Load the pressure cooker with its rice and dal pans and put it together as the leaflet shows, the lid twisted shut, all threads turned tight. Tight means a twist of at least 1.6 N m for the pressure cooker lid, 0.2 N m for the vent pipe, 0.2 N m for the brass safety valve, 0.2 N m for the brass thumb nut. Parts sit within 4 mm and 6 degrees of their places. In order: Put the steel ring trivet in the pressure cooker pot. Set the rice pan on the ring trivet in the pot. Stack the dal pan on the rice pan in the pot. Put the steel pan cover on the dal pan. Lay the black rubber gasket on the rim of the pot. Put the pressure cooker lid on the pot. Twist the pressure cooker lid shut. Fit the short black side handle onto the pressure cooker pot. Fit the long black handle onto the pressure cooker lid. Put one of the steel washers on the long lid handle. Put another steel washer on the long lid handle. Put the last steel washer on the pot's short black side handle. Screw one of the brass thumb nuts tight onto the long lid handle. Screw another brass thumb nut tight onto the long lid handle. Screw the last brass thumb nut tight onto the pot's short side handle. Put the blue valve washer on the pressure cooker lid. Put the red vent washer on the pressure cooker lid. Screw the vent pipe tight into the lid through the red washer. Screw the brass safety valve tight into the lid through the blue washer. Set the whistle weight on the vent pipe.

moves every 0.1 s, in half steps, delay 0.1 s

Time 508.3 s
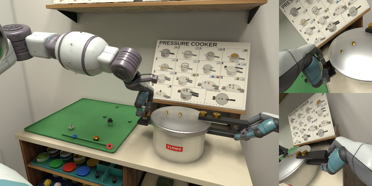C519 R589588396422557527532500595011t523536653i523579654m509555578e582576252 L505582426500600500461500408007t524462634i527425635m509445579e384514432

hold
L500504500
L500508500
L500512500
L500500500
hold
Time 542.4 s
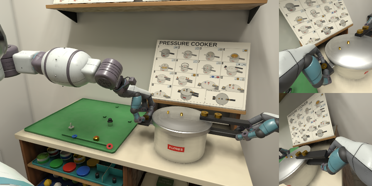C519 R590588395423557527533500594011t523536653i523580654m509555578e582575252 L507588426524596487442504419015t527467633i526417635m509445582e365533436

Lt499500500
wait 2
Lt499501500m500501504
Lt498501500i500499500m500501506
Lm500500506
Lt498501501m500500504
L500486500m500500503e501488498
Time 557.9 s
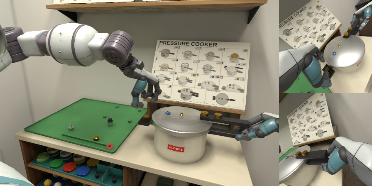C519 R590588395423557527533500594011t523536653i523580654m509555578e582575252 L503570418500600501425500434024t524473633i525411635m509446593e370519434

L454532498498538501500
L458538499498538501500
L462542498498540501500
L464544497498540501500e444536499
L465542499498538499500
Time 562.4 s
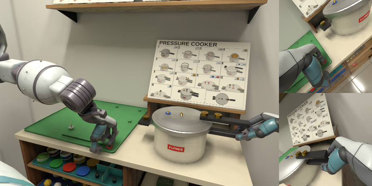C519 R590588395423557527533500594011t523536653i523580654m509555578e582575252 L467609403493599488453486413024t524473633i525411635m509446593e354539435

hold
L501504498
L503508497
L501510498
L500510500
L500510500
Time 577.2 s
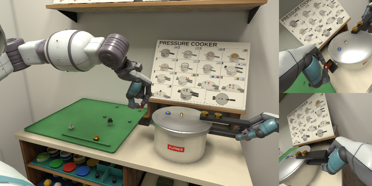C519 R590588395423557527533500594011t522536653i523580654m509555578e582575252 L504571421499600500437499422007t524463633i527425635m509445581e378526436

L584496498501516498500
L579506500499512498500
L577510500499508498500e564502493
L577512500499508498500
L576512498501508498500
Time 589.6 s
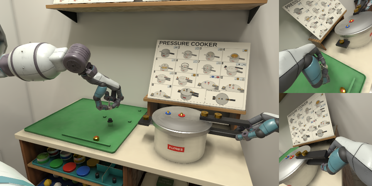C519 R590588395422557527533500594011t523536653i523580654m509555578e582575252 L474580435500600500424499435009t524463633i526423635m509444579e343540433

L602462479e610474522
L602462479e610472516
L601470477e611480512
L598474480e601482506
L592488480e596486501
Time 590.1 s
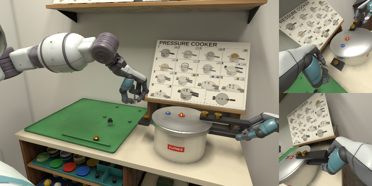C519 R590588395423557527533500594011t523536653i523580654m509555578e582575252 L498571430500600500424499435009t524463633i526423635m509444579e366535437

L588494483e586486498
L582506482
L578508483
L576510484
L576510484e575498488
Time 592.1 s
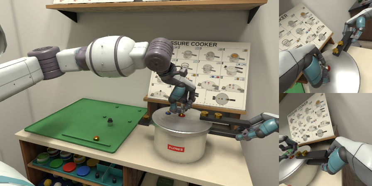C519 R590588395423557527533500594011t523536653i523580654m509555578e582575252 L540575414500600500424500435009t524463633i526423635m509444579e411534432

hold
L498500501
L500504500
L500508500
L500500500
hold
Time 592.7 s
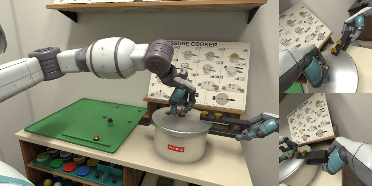C519 R590588395422557527533500594011t523536653i523580654m509555578e582575252 L541576414500600500424500435009t524463633i526423635m509444579e411534432

hold
hold
hold
hold
hold
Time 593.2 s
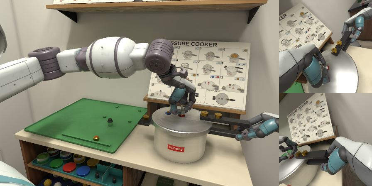C519 R590588395423557527533500594011t523536653i523580654m509555578e582575252 L540576414500600500424500435009t524463633i526423635m509444579e410534432

hold
L501502502
L499502502
L496500501
L496500499
L497500497
L498500494
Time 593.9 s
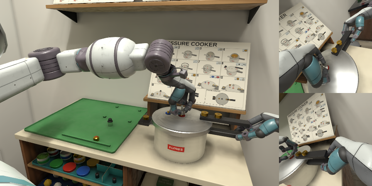C519 R590588395422557527533500594011t523536653i523580654m509555578e582575252 L540576414500600500424500435009t524463633i526423635m509444579e410534432

L500500494
L503500497
L504500499
L501498502
L499498504
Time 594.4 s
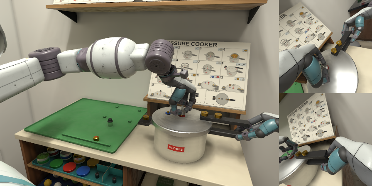C519 R590588395423557527533500594011t523536653i523580654m509555578e582575252 L541576414500600500424500435009t524463632i526423635m509444579e411534432

hold
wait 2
L500504500
L498510501
L498514499t503488495i503513493
L500498500
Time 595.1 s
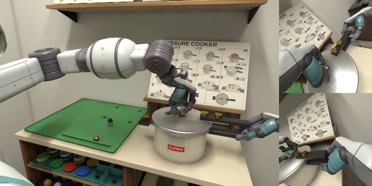C519 R590588395423557527533500594011t523536653i523580654m509555578e582575252 L541576415500600500424500435009t524463632i526424635m509444579e410535432

hold
hold
L500502500
hold
hold
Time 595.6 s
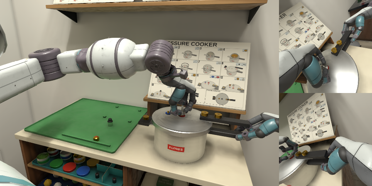C519 R590588395423557527533500594011t523536653i523580654m509555578e582575252 L541576415500600500424500435009t525463632i528424635m509444579e411535432

L501500504
L502502506
L500502506
L497502505
L497502503
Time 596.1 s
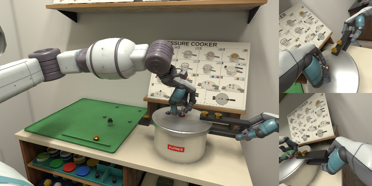C519 R590588395423557527533500594011t523536653i523580654m509555578e582575252 L541576415500600500424500435009t526464633i528424635m509444579e410535432

R500500500 L496502499
L495502497
L497502495
L500502494
L502502493
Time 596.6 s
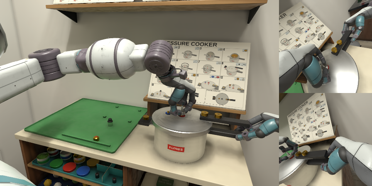C519 R590588395422557527533500594011t523536653i523579654m509555578e582575252 L540576415500600500424500435009t526463632i528423635m509444579e410535432

L505502495
L506500498
L506500500
L505502503
L503502505
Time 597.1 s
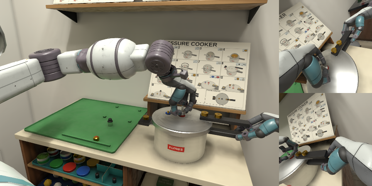C519 R590588395423557527533500594011t523536653i523580654m509555578e582575252 L541576415500600500424500435009t525464633i528424635m509444579e411535432

L502502508
hold
L502502506
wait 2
L501502504495504495500t500493498i500506497
L501502502487508489500t499500500i500501500
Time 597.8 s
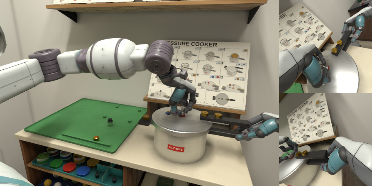C519 R590588395423557527533500594011t523536653i523580654m509555578e582575252 L541576415500600500424500435009t526464633i528425635m509444579e411536432

L499504502481512484500t500501500i500499500
L496504501479514483500e452536515
L496506499476516481500t500501499i500499499
L496504499476516480500
L496506499474516482500t500503500i500498500
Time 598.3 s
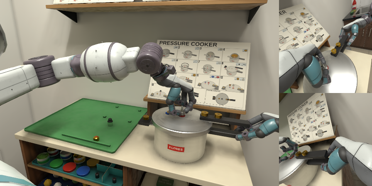C519 R590588395423557527533500594011t523536653i523580654m509555578e582575252 L541577414512598485418502443012t526466633i527422635m509444579e402543435

L496504499475514484500t500502500
L498504499480512487500t501500500
L496504499485510490500t500498500
L490502494
L485500492
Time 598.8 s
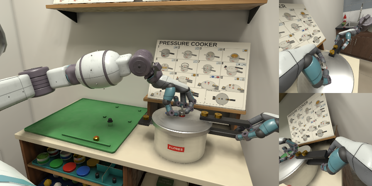C519 R590588395423557527533500594011t523536653i523580654m509555578e582575252 L540577413522592466412503453015t526467633i527419635m509444579e394555437

L487500481499500498500i501504499
L497502474i501507498
L522502490i501510497e520498497
L541500514i501509496e536494495
L527500524
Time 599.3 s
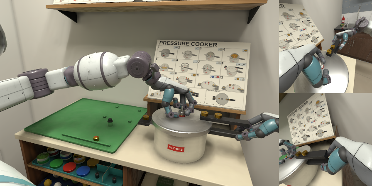C519 R590588395423557527533500594011t523536653i523580654m509555578e582575252 L542577411523591464411504454013t526466633i528422634m509444578e396555436

L497502526i499497500m500501504
L482500540t499499500i498495502m500501505
L480500549i499495502
L466502528
L454500492t497497498
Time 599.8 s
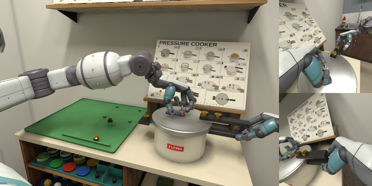C519 R590588395423557527533500594011t523536653i523579654m509555578e582575252 L541577419523591465412504454015t526467634i527419635m509445583e392556437

L475500467m500501503e480494503
L509498458t499500500i500501500m500501505e512492499
L521502453t500500501i500505499e526494497
L516500458i500506499
L527500485t501500500i501507498
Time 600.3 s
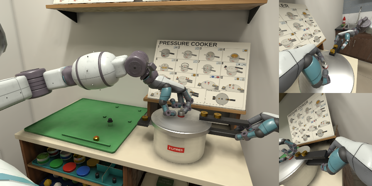C519 R590588396422557527533500595011t523536653i523579654m509555578e582575252 L539577411523591464412504453015t524466633i526414636m509446588e392555437

L543500513i501507498
L530500525i500502499
L500502525i500498500
L484500540
L480502549t497497499e476498504
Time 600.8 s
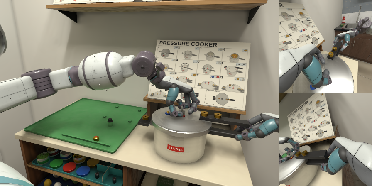C519 R590588395422557527533500594011t523536653i523579654m509555578e582575252 L543577413523591464411504454015t528468634i526419635m509446588e395556436

L467500530t496496498
L455500493498500501500t497496498
Rt501530490 L477498467t499499499m500500502
L509500458i500501500m500500503
L521502453t501501500i501505499
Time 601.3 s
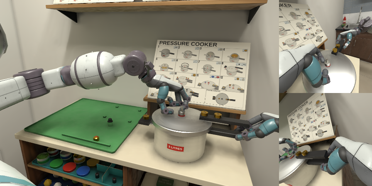C519 R590588396423557527533500594011t523536653i523579654m509555578e582575252 L536577417523591465412504453015t524465633i525413636m509446589e389556437

L516502460t501501501i501506499
L527500486i501507499e530492496
L542500511i501507498e540492494
L529500523i500503499
L500502525i500499500
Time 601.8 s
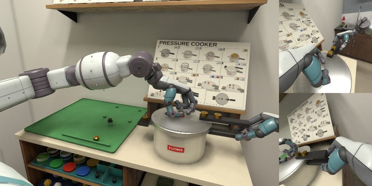C519 R590588396422557527533500594011t522536653i523579654m509555578e582575252 L544577412522590464411503454015t525468634i526420634m509446591e397555436

L482500540i500497501
L480502549t498496498
L468502527t496496497
L457502493t497496497
L477498467t499499499e480494503
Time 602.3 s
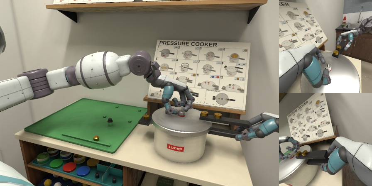C519 R590588395422557527533500594011t523535653i523579654m509555578e582575252 L538578418523590464412504454013t524465633i526418635m509446591e390557437

L509498463t501501501m500500501
L520502468t501501501i501505498
Li501506498
L500500494i500506498
Li501507498
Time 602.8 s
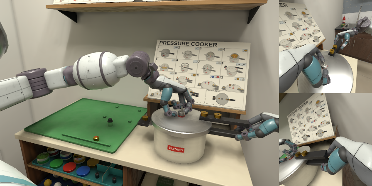C519 R590588396422557527533500594011t523535653i523579654m509555578e582575252 L539577413523591464412504453015t524466633i525414636m509446592e392556437

L498500494
L500498484i501508498
L503498474i501509498
L526498489
L542500511i501509497
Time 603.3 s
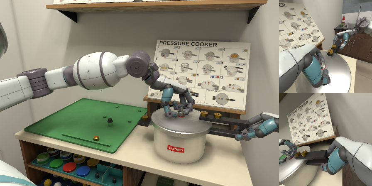C519 R590588396422557527533500594011t522535653i523579654m509555578e582575252 L540577410522591464411503454014t524466633i525417636m509446592e394556437

L527500524i501505498
L500502525i500497501
L484500542i499495501e478496504
L482502548t497497498i499495501
L467502530t496496498
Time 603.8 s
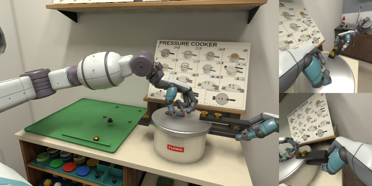C519 R590588395423557527533500594011t523535653i523579654m509555578e582575252 L542577416523591464411504454015t527468635i526420635m509446592e394556437

L457502493t497497498
L477500467t499499500
L509498458t500501500i500501500m500500501
L521502453t501501501i501505499
L516502460i501506499e516492498
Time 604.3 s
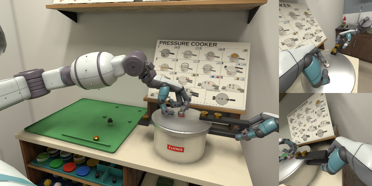C519 R590588396422557527533500594011t522535653i523579654m509555578e582575252 L538577413523590464412504453015t523465633i525413636m509446592e392556437

L527500486t501500500i501507498
L543498513i501507498
L529502523
L500502525i500499501
L484500540i500497501
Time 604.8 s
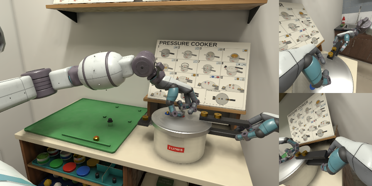C519 R590588395422557527533501594011t523535653i523579654m509555578e582575252 L544577412522590464411503454015t525469634i526421634m509446593e397556436

L482502548t497496499
L468502529t496495498
L457502493e454498506
L477500467t500499499e478492504
L510498460t501501500
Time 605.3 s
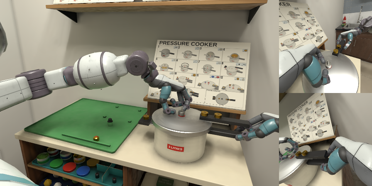C519 R590588396422557527533500594011t523535653i523579654m509555578e582575252 L536577417523590464412504453014t523464633i525414636m509446593e389556437

L521502455i501506498
L516502460i501507498
L527500486i501508498
L542500511i501507498
L529500523
